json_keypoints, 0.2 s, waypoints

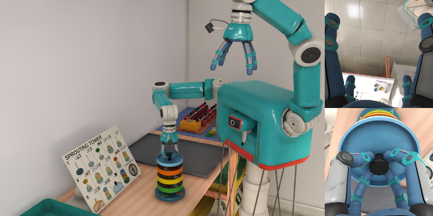R 394 -149 208, 0 -1 -100, 38 -92 0, 24, tips 0 -18 122, 19 0 122, 0 19 123, -19 0 123. L 394 335 715, 9 0 -100, 0 -100 0, 126, tips 0 73 123, 73 0 123, 0 -73 123, -73 0 123. Base. Camera 974 1163 916, -37 -88 -31, -92 39 -2
{"right": {"points": [394.0, -147.9, 327.6, 385.2, -128.6, 207.5, 402.0, -168.8, 207.7], "thumb": [0.0, -18.2, 122.2], "index": [18.7, 0.0, 122.5], "middle": [0.0, 18.9, 122.5], "ring": [-18.5, 0.0, 122.6]}, "left": {"points": [382.9, 334.8, 834.7, 393.9, 261.7, 715.2, 393.9, 407.8, 715.2], "thumb": [0.0, 72.7, 123.1], "index": [72.8, 0.0, 123.1], "middle": [0.0, -72.8, 123.1], "ring": [-72.8, 0.0, 123.1]}, "base": [0.0, 0.0, 0.000]}

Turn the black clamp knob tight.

{"right": {"points": [394.7, -147.9, 328.3, 383.0, -129.4, 208.2, 405.9, -168.0, 208.5], "thumb": [0.0, -19.8, 122.3], "index": [20.2, 0.0, 122.5], "middle": [0.0, 20.4, 122.5], "ring": [-20.1, 0.0, 122.6]}, "left": {"points": [382.9, 335.0, 834.7, 394.0, 261.9, 715.2, 394.0, 408.0, 715.2]}, "base": [0.2, 0.0, 0.000]}
